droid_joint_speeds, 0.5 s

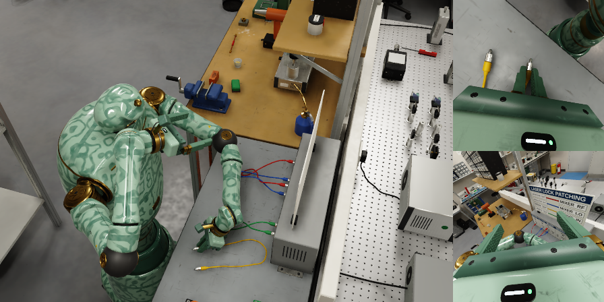R joints 115 39 -42 118 -113 86 20, 367 -47 565, 54 79 -29, 81 -58 -8, 110. L joints 84 -2 -99 70 -91 88 -114, 374 -110 17, -47 -25 -84, -46 89 -1, 12. Torso joints 347. Base. Camera 752 -866 1475, -22 63 -75, 95 32 -1

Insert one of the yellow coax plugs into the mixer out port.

[0.00, 0.00, 0.00, 0.00, 0.00, 0.00, 0.00, 0.00, 0.06, 0.32, 0.18, 0.43, -0.06, -0.27, 0.89, 1.00, 0.000, 0.000, 0.000, 0.000]
